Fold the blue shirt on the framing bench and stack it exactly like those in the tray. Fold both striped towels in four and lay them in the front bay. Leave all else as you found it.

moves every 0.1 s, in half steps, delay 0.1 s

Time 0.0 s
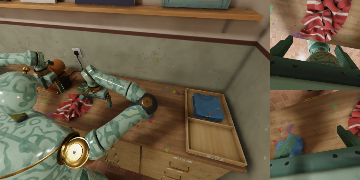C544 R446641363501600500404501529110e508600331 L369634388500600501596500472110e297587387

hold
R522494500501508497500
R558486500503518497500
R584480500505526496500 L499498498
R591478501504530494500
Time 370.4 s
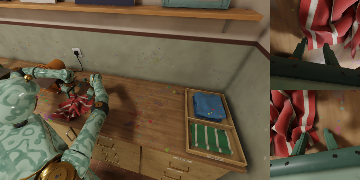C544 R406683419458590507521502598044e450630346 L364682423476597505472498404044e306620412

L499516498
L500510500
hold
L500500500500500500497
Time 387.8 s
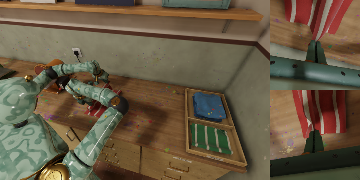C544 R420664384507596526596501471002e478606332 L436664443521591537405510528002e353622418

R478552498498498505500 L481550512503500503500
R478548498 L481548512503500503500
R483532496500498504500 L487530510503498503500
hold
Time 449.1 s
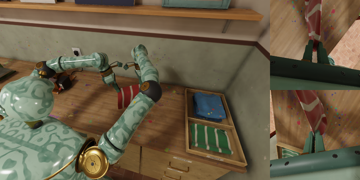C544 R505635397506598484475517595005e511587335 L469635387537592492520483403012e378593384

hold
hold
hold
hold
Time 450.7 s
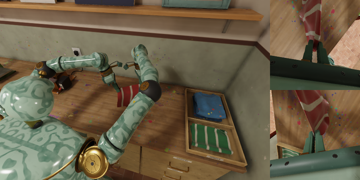C544 R505635397505598483475518595005e511587335 L469635387537592491520483403012e378593384

hold
hold
hold
B500497497
B501488487
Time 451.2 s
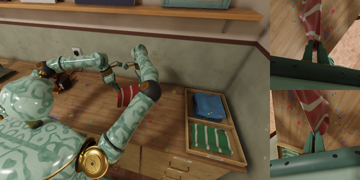C544 R505635397505598483475518595005e511587335 L469635387537592491520483403012e378593384

B502474473
B502460459
B502451449
B502448445
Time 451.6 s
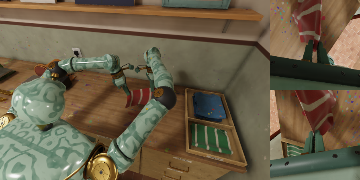C544 R527635384504598482484518597005e523587325 L490635378537592488511483402012e394593383

B503450447
B502456454
B502467465
B501481480
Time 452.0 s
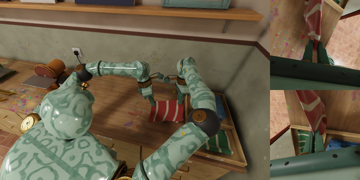C544 R561635359501598482498518598005e549587300 L523635358534593483497483401012e430593377

B502491491
B504491490
B508483480
B512473468
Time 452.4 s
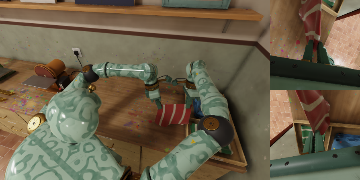C544 R567634353501598482502518598004e556587292 L530634354534592482493483402012e440593375

B516465459
B518460454
B518458452
B517459454
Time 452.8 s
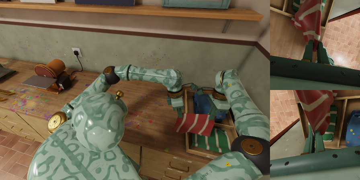C544 R594635334499598482513518597004e572587277 L557635339531592478482483403012e467593371

B516463458
B513470465
B510478474
B505488485
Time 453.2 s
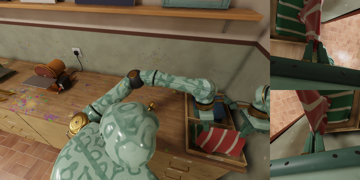C544 R616635312496598483524518595004e589587257 L580635321528593475471483406012e496593363

hold
L492498506
hold
hold
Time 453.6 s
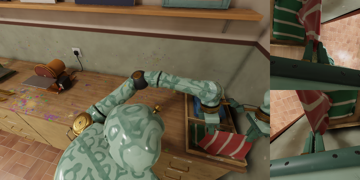C544 R618634309496598483526518595004e592587252 L582634319528592474469483406012e501593361

hold
hold
hold
hold
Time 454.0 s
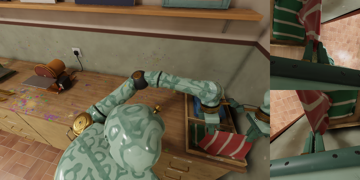C544 R618635309496598483526518595004e592587252 L582635319528592474469483406012e501593361

hold
R499498498500500500500 L499498498500500500500
hold
hold
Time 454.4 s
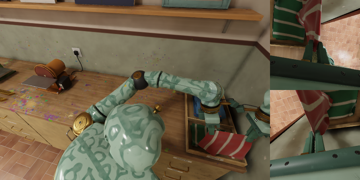C544 R618635308496598483526518595004e592587252 L582635318528592474469483406012e501593361

hold
L497500503
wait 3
R498516490496500500500 L495516489494502502500
R493534479490500502500 L495532478490504502500
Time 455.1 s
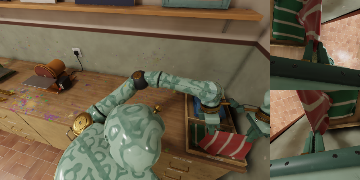C544 R618634308496598483526518595004e592587252 L582635318528592474469483406012e501593361

R493544473486500503500 L497542471486506503500
R494542474486500503500 L496540474488506503500
R497536488488500503500 L497536486491504504500
R499532503 L501530502494502502500
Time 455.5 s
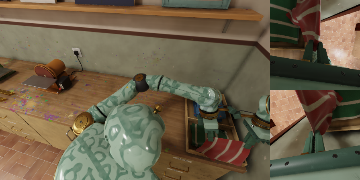C544 R617641304494597476525525593004e594589251 L582641314526591467467476409012e503599363

R502530510496500500500 L503528512494502502500
R503530514496500500500 L502528516496502500500
R507524527 L508526529
R509520544500500500500 L511520543
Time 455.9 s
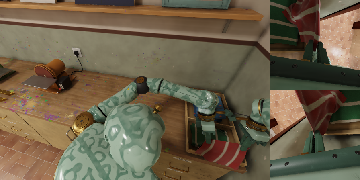C544 R617649305493595470525531592004e594592255 L582649314523589462465471411012e504604365

R512518551502500499500 L512518551502498499500
R514520550504500498500 L514518550504498498500
R512520545506500498500 L513522547506498500500
R510522541507500497500 L512522540506498500500
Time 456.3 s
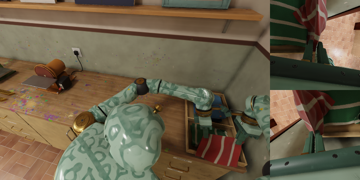C544 R620653313493595470525531592004e592597266 L585653323524589462466471411012e503609367

R512524539509500496500 L511524537507496497500e500506504
R511526537509500496500 L511524537507496497500e497502503
R511524537508500499500 L510524539507496497500e500506504
R510522535508500499500 L510522535507498497500
